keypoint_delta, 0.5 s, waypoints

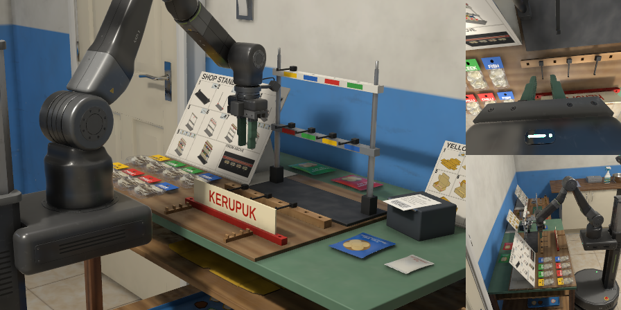R 39 456 1839, -1 100 -1, 63 0 -78, 28. Base. Camera 617, 0 26 97, 100 -1 0

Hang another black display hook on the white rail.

R496616504501500502501500502 B500500500
